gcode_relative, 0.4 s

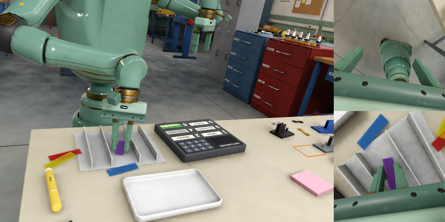R 437 -375 18, 14 -22 -97, -84 -54 0, 21. L 379 172 226, 0 0 -100, 0 -100 0, 110. Camera 815 -852 381, -44 82 -38, 85 52 14

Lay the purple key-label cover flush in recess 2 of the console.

T1 G91 G1 X7.5 Y9.2 Z32.3 A-0.4 B0.3 C3.6 S15.1
T2 G91 G1 X0.0 Y-0.1 Z0.0
